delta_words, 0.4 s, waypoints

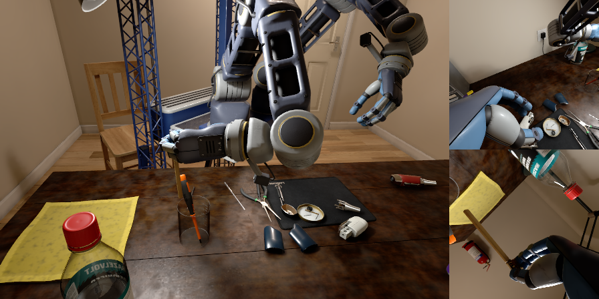R -83 203 427, -59 15 79, -80 4 -60, 4, tips 13 32 105, 19 48 105, 6 48 105, -9 37 47. L 317 188 565, -57 82 10, -9 -18 98, 30, tips 12 -18 105, 20 -60 106, 5 -60 105, -9 -34 55. Camera 452, 1 45 89, 100 -3 0

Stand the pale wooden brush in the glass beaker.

R right 6 near 8 tipaway 3 tipright 1 close 4t501511496i499494498m500495498r500499500 L up 1 tipaway 0 open 1t500500500i500500500r500500499
